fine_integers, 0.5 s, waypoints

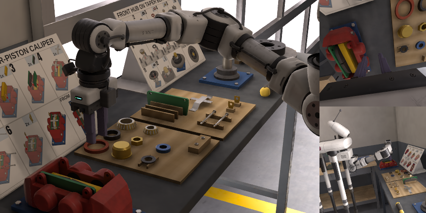R 670 276 1020, 1 0 -100, 11 -99 0, 32. Base. Camera -45 1046 1536, 53 -75 -40, -82 -58 0
66987,27610,102045,-31348,-1688,-100,3236,0,0,0

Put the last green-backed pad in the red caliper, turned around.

72005,7309,101298,-31389,-1693,11,3236,1,3,1
